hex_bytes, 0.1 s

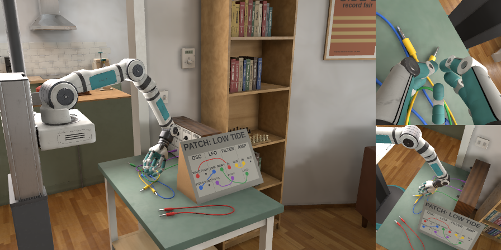R -197 653 1474, -39 69 -61, -69 22 69, 23, tips 0 -15 147, 16 -5 147, 10 14 147, -16 22 146, -26 -8 146. Base. Camera 735, 0 27 96, 100 1 0

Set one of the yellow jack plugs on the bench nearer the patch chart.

81F7F68D180180A801DB1800800800800800800800800800800800800800800800800800800
